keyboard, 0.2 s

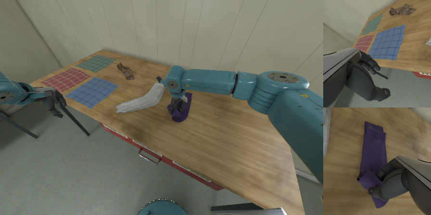R 64 465 390, -32 93 -20, 79 37 48, 11, tips 16 35 125, 21 61 126, 5 61 125. L -415 362 316, 0 100 0, 38 -1 -92, 50, tips 15 -14 124, 21 -79 125, 4 -79 125. Base. Head -5 48. Camera 1314, 0 74 67, 100 0 0

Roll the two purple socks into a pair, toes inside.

R> d5 r4 w2 k4 q3 j5 x4
